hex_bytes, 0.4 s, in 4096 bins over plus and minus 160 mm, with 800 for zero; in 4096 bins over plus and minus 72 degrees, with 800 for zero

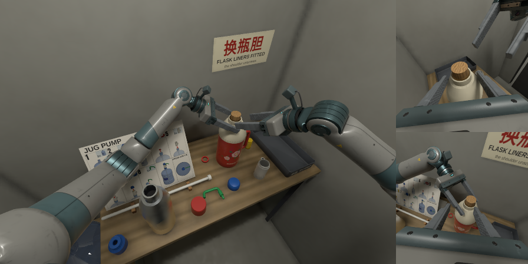R 179 415 470, -49 59 64, 79 0 61, 72. L 161 492 551, 87 49 -1, -2 1 -100, 92. Base. Camera 765, 0 71 71, 100 0 0

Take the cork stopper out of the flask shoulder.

87F8A384B7D38028287017FD7FD7FE8008008005C2800800800
